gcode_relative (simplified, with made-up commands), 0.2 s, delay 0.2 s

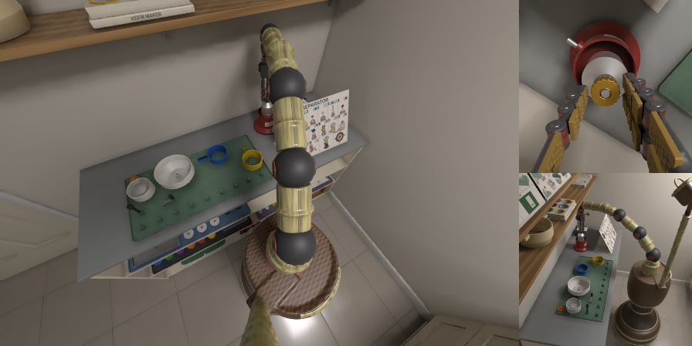R 661 -466 224, -1 0 -100, -42 91 1, 42. Base. Camera 31 140 817, 40 -35 -85, -66 -75 0

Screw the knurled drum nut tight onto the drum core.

G91 G1 X-0.1 Y-0.3 Z-0.5 A0.0 B0.0 C1.5 S41.9
